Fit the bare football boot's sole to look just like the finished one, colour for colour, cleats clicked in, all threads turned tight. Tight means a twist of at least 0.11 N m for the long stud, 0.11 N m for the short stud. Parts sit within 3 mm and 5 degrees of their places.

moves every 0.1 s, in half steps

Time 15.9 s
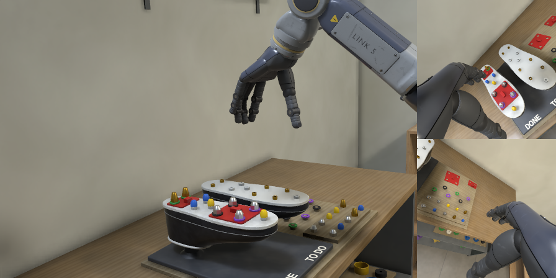C512 R625539501500600500437500577096t515488623i521606624m504606625r487607622l472604602e700537468 L527538451500600500564500423096t515512623i521394624m504394625r487393622l472396602e594537409

R500498497 L500498497
B503499502
B512496508
B523491516
B533487522
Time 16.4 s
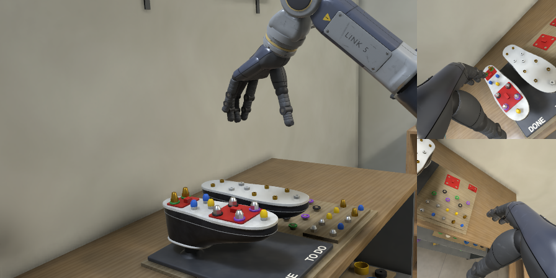C512 R618538506499600500434500575096t515488623i521606624m504606625r487607622l472604602e696537474 L522537453500600500566500425096t515512623i521394624m504394625r487393622l472396602e591537413

L493506507 B541485527
B547484531
B549483532
L500498492 B547484531
B542485529
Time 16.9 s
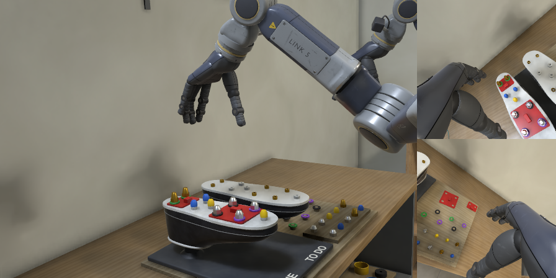C512 R589539530500600499426501567096t515488623i521606624m504606625r487607622l472604602e672537504 L500538466500600499574500433096t515512623i521394624m504394625r487393622l472396602e575537431

B535488524
B526491518
B515495510
hold
hold
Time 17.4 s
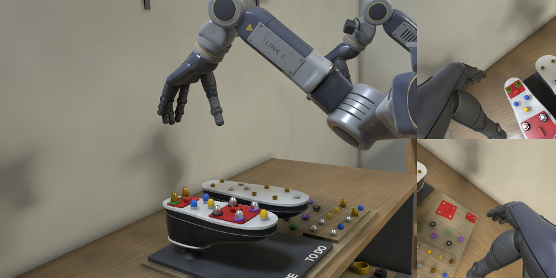C512 R578539536500600499423500564096t515488623i521606624m504606625r487607622l472604602e659537518 L492538469500600500577500437096t515512623i521394624m504394625r487393622l472396602e567537440

hold
hold
hold
hold
hold
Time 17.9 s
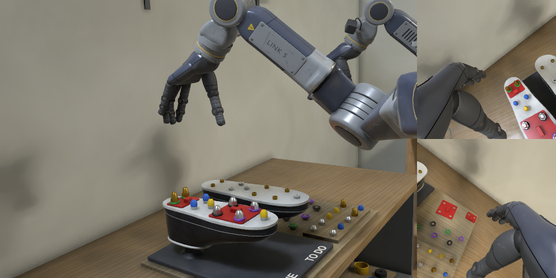C512 R578539536500600499423500563096t515488623i521606624m504606625r487607622l472604602e659537518 L492538469500600499577500437096t515512623i521394624m504394625r487393622l472396602e567537439

hold
hold
hold
R500502497 L500502497
R499514499e497516500 L499516499e497514500
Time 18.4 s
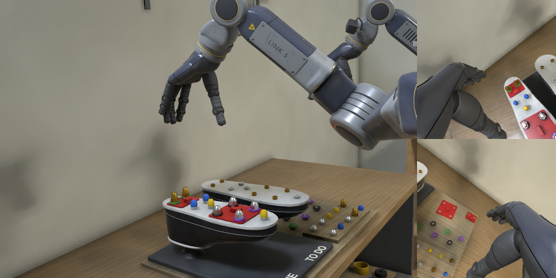C512 R578540536500600499423500564096t515488623i521606624m504606625r487607622l472604602e659537518 L492538468500600500577500437096t515512623i521394624m504394625r487393622l472396602e567537439

R500528497e497530500 L500530497e497530500
R500536497e499538501 L500536497e497538500
R500532497e499534501 L500530497e497534500
R501518496e499520501 L501518496
hold
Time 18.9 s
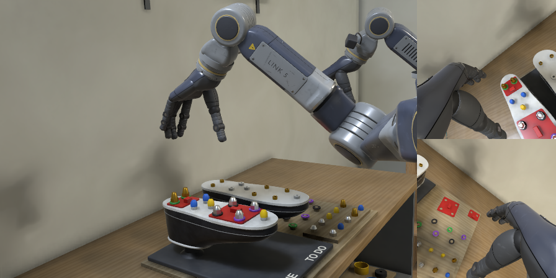C512 R578547536500600499423500564096t515488623i521606624m504606625r487607622l472604602e659545518 L492546468500600500577500437096t515512623i521394624m504394625r487393622l472396602e566546439

hold
hold
hold
hold
Rm500499500
Ri498500500m500485500r500492501l500499501
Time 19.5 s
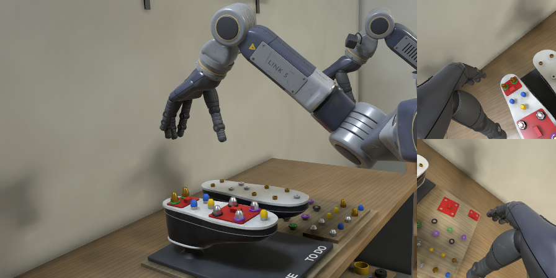C512 R578547536500600499423500564096t515488623i521606624m504605625r487606622l472604602e659545518 L492546468500600500577500437096t515512623i521394624m504394625r487393622l472396602e566546439

Ri496500500m500453485r500462496l502480507
Ri495500500m501445465r502437471l505448498
Rm502459453r502447450l507438471
Ri498500500m502483465r502474452l505459452
Rm501495483r501496473l502487464
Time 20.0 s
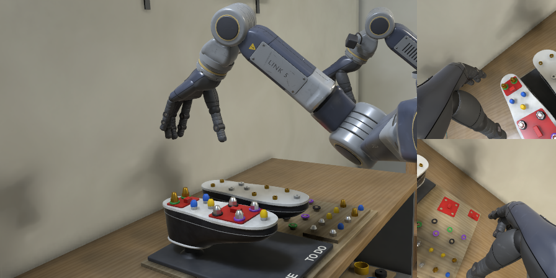C512 R578547536500600499423500564072t515488623i516605624m506544577r489540572l479537570e659545518 L492546468500600500577500437096t515512623i521394624m504394625r487393622l472396602e566546439

Rl500500483
Rr500500497
R496500499m500500499l500501497
R480506504r500500499l501500498
R452518508500500503500l501501499e456518506
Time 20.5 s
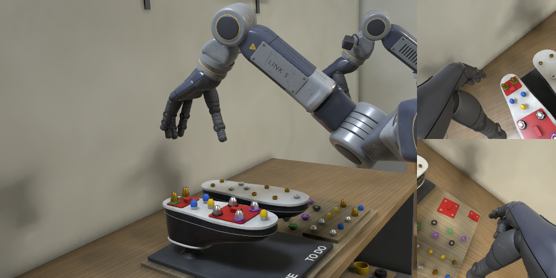C512 R575549537500600499423500564072t515488623i515606624m506544574r490540566l479539560e658545518 L493546468500600500577500437096t515512623i521394624m504394625r487393622l472396602e566546439

R423534510499498504500e432536506
R403550508e419540502
R397562503e415542495
R402564494503498500500e417540489
R420558486504496498500e433534487
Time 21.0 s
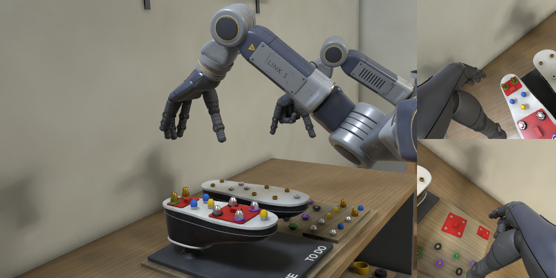C512 R549564539499600499421500562072t515488623i515606624m506544574r490540566l479539560e637555518 L492546468500600500577500437096t515512623i521394624m504394625r487393622l472396602e566546439

R447540487503496497500e456522489
R476518491e477512492
hold
hold
L500500497
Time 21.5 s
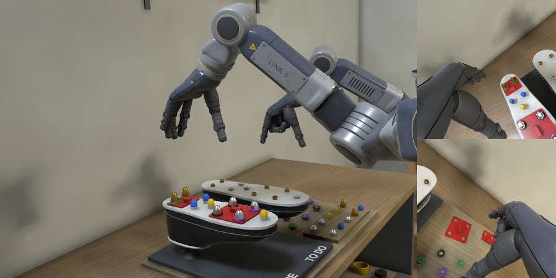C512 R545568538500600499421500561072t515488623i515606624m506544574r490540566l479539560e631558516 L493546468500600500577500437096t515512623i521394624m504394625r487393622l472396602e567546439

hold
hold
hold
R500496494
hold
R500498494
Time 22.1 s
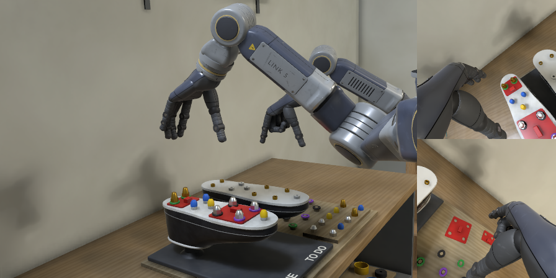C512 R544568537500600499421500561072t515488623i515606624m506544574r490540566l479539560e631558516 L492546468500600500577500437096t515512623i521394624m504394625r487393622l472396602e567546439

hold
hold
R492504503t500505501i500496501 L504498469
R481516509503498500500t500512501i500489501 L510498439
R471546514503496500500t500512501i500488501 L515498413e504508498
R464576519500494500500t500511499i500487495 L518498394e520486505
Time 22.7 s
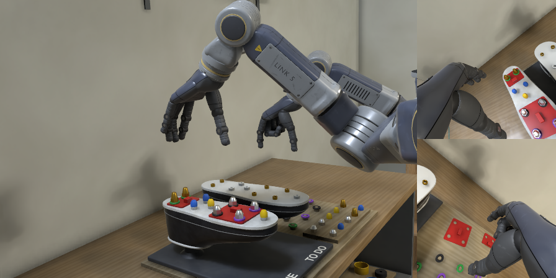C512 R541573540500600500420500560056t515498624i516595625m506544574r490540566l479539560e629560515 L494546457500600500577500437096t515512623i521394624m504394625r487393622l472396602e567547439

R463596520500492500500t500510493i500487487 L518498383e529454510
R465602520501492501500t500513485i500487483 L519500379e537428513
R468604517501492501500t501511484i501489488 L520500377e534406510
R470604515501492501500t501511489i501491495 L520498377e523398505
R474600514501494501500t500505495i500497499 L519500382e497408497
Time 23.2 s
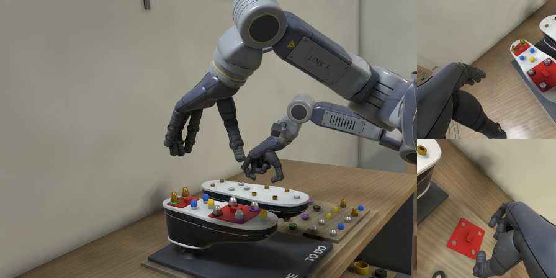C512 R531601545500600500415501553028t516516608i516575608m506544574r490540566l479539560e626569510 L499546426500600501577501437096t515512623i521394624m504394625r487393622l472396602e575527441

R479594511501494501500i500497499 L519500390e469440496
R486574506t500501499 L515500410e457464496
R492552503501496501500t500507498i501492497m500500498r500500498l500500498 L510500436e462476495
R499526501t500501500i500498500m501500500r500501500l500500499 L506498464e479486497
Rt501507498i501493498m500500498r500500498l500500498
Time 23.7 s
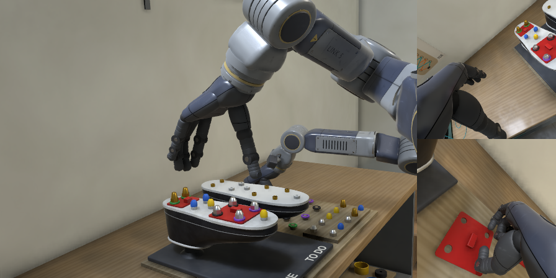C512 R527619547500600500413500550018t516523606i517568606m506544573r490540565l479539559e623573507 L502546405500600500577500437096t515512623i521394624m504394625r487393622l472396602e567516440

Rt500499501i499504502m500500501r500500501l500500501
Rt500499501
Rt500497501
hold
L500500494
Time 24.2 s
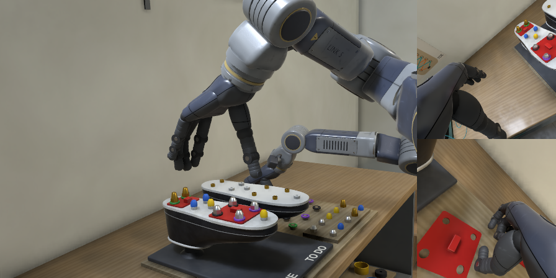C512 R528618548500600500413500550021t516522606i517572608m506544574r490540566l479539560e623573507 L503546405500600500577500437096t515512623i521394624m504394625r487393622l472396602e567516440

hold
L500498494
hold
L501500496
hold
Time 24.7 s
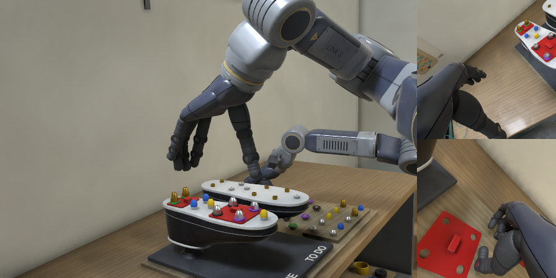C512 R528618548500600500413500550021t517522606i517572608m506544574r490540566l479539560e623573507 L502546405500600500577500437096t515512623i521394624m504394625r487393622l472396602e567516440

R501492490
R501480482
R504478466
R506486446500498500500
R505500445
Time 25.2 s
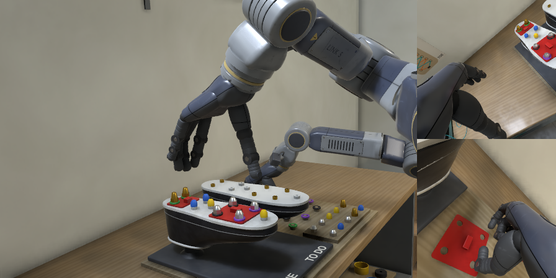C512 R528615539500600500413499549021t517522606i517572608m506544574r490540566l479539560e626575506 L502546405500600500577500437096t515512623i521394624m504394625r487393622l472396602e567516440

R504514460500498500500
R502518477
R501510490
hold
hold
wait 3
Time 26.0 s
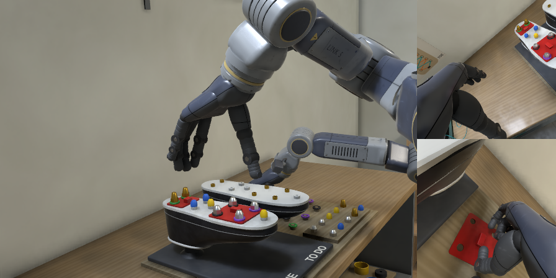C512 R529618535500600500413500549021t517522606i517572608m506544574r490540566l479539560e627578504 L502546405500600500577500437096t515512623i521394624m504394625r487393622l472396602e567516440

R503498500
hold
hold
hold
R500484497500498500500
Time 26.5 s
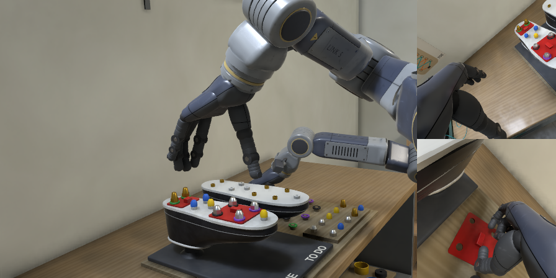C512 R529618535500600500413500549021t517522606i517572608m506544574r490540566l479539560e627578504 L502546405500600500577500437096t515512623i521394624m504394625r487393622l472396602e567516440

R500474497
R501492499e497490506
R501516499
R501516499
R500506497500498500500
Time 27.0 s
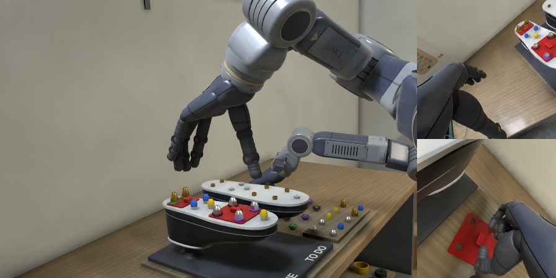C512 R529618535500600500412500548021t517522606i517572608m506544574r490540566l479539560e627577504 L502546405500600500577500437096t515512623i521394624m504394625r487393622l472396602e567516440

hold
hold
R500506497
R500516497500502500500
R501520496
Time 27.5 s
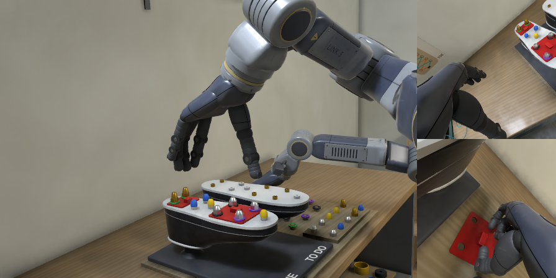C512 R529620535500600500412500548021t517522606i517572608m506544574r490540566l479539560e627578504 L502546405500600500577500437096t515512623i521394624m504394625r487393622l472396602e567516440

R501518496
R500512497
R500510497
hold
hold
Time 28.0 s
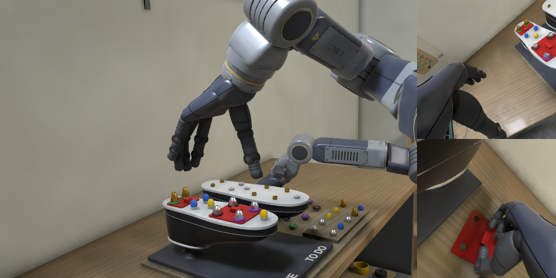C512 R528622535499600500412499548020t516522606i517571607m506544574r490540566l479539560e627579503 L503546405500600500577500437096t515512623i521394624m504394625r487393622l472396602e567516440

Rt500500501
R503508497
Ri499502502
R503502497
R503496497
R503496494
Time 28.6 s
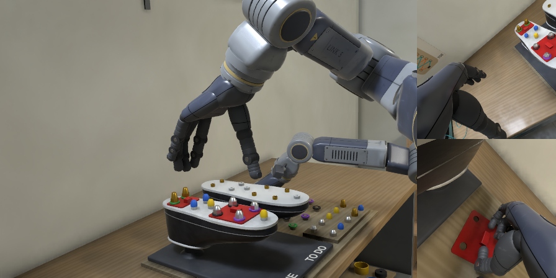C512 R528621535500600500412500548021t516522607i517572608m506544574r490540566l479539560e627579503 L502546405500600500577500437096t515512623i521394624m504394625r487393622l472396602e567516440

R502496491i500502501
R502500491
R501502496
hold
hold
Rt501505500i501496500
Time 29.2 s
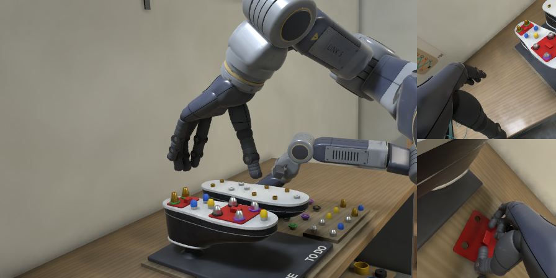C512 R529621534500600500412500548021t516522607i517573608m506544574r490540566l479539560e627579503 L502546405500600500577500437096t515512623i521394624m504394625r487393622l472396602e567516440

Ri501495500
Ri500494500
Ri500495500
Rt499496500i500495500
Ri501495500
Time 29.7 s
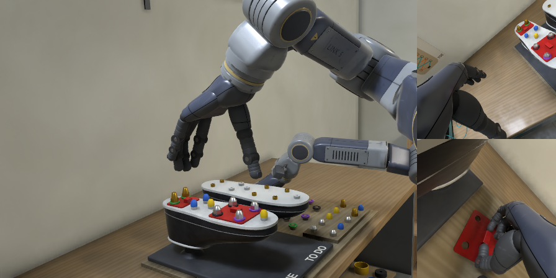C512 R529622534500600500412500548015t517525607i517565608m506544574r490540566l479539560e627579503 L502546405500600500577500437096t515512623i521394624m504394625r487393622l472396602e567516440

Ri501495500
Ri501495500
Rt500503499i500499499
Rt501507498i501496498m500500498r500500498l500500498
Rt501511497i501493496m500500497r500500497
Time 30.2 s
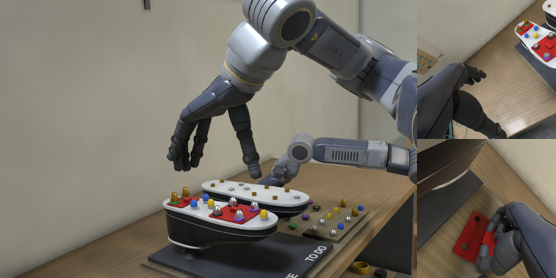C512 R529622534500600500412500548012t517526606i519561607m506544573r490540565l478539559e627579503 L502546405500600500577500437096t515512623i521394624m504394625r487393622l472396602e567516440

Ri501492496m500500497l501500497
R501494499t501510496i502489495m500500497r500500497
R501476499500502500500i502488494m500500497r500500497l501501498
R501450496m500500497l501501498
R501420490500504500500i502488494m500500497r500500497l500500498e494472521
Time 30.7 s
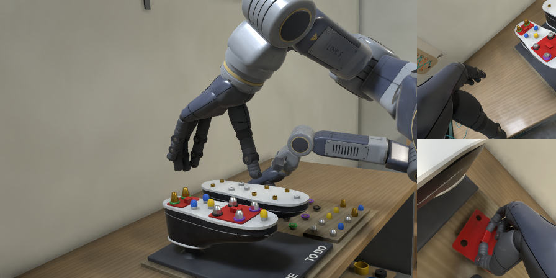C512 R529615534500600500413500549010t518528607i518562608m506544568r490540561l479540555e627578504 L502546405500600500577500437096t515512623i521394624m504394625r487393622l472396602e567516440

R502400483500506500500t499509495m500500497l500500498e490464529
R501392469501506499500e485464525
R501394452500508500500m500500497r500501498l500501498e480466519
R503402432500508500500e475468515
R503416416500506500500
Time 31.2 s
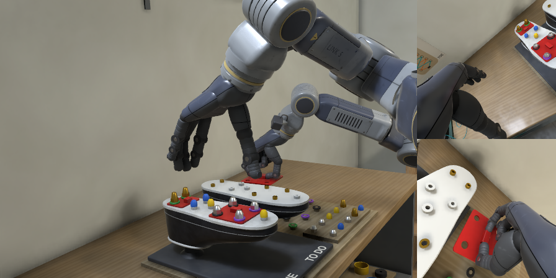C512 R529587522500600500416499555010t517528607i519563608m506544564r490541558l478541552e624569509 L502546405500600500577500437096t515512623i521394624m504394625r487393622l472396602e567516440

R504436401500506500500m500501499r500501499l500501498
R505456391499508499500
R505480391499508499500
R504500398501506499500r499501499e464502486
R502518423501504499500e478510485
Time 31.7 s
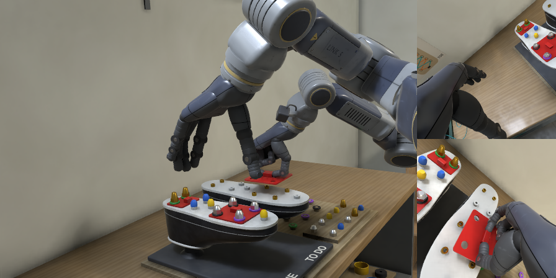C512 R530580494500600501420499560010t517528607i519563608m506545563r490542556l478542551e614568507 L502546405500600500577500437096t515512623i521394624m504394625r487393622l472396602e567516440

R502526453499502499500e491514486
R502520477
hold
hold
hold
R503504500501502501500
